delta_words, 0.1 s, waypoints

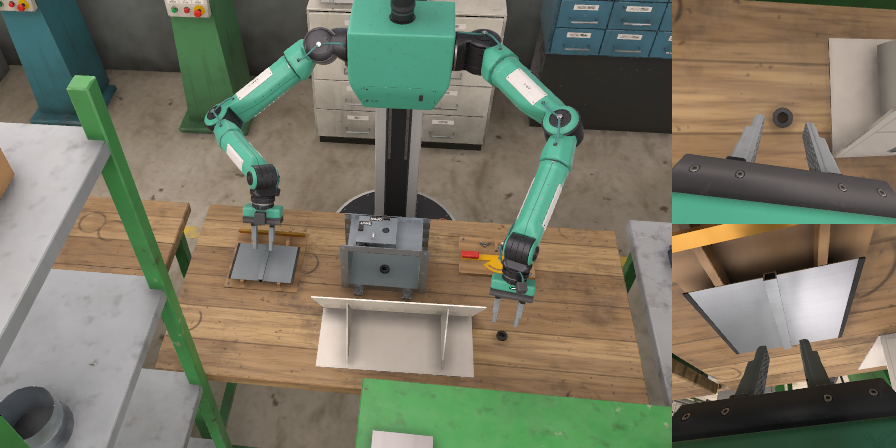R -269 1488 1254, -6 86 -50, 99 0 -13, 36. L 400 1509 992, -12 89 -43, -96 1 28, 46. Base. Camera 1579, -3 75 67, 100 4 0

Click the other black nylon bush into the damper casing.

R left 1 cw 1 L right 1 down 5 near 4 tipaway 1 cw 1 B500500500
